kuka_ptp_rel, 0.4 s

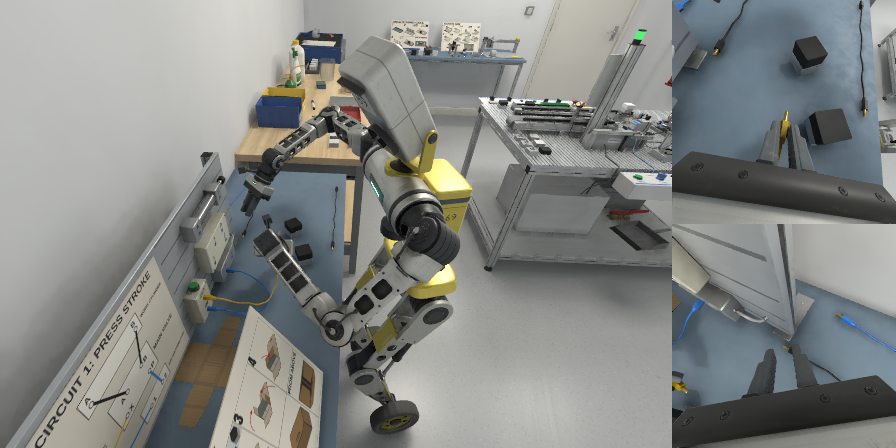R joints 88 77 -103 114 -105 39 13, 480 -294 109, 54 29 -79, 48 -88 0, 23. L joints 40 8 -51 94 -115 83 -40, 379 -106 66, -14 -63 -77, -98 19 2, 12. Torso joints 398. Base. Camera 374 718 834, -17 -76 -62, -98 20 2

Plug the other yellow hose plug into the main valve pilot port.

L: PTP_REL {A1 4.96, A2 2.79, A3 3.75, A4 7.07, A5 -5.04, A6 6.56, A7 21.42}
L: GRIP(0.0)
